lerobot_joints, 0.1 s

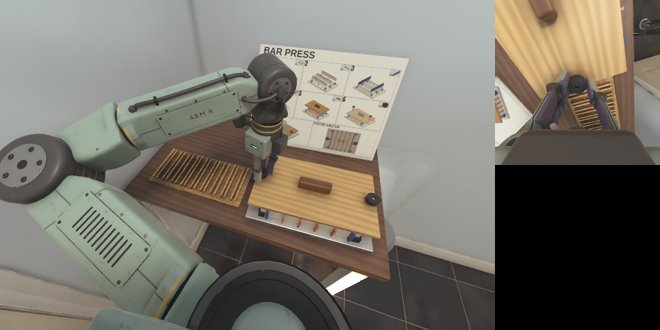R joints -76 100 71 129 -110 -98 57, 567 59 927, 0 0 -100, -92 40 0, 30. Torso joints 618. Base. Head 14 50. Camera 231 18 1343, 63 15 -76, 24 -97 0
{"j1.pos": -76.3, "j2.pos": 99.6, "j3.pos": 70.7, "j4.pos": 129.4, "j5.pos": -109.8, "j6.pos": -98.4, "j7.pos": 57.5, "grip.pos": 25, "t1.pos": 617.7, "forward.pos": 0.0, "left.pos": 0.0, "turn_left.pos": 0.0, "pan.pos": 13.7, "tilt.pos": 49.6}

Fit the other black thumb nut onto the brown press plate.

{"j1.pos": -76.1, "j2.pos": 98.9, "j3.pos": 70.6, "j4.pos": 129.3, "j5.pos": -109.3, "j6.pos": -98.9, "j7.pos": 86.3, "grip.pos": 17, "t1.pos": 618.9, "forward.pos": -0.1, "left.pos": -0.2, "turn_left.pos": 0.0, "pan.pos": 13.7, "tilt.pos": 49.6}
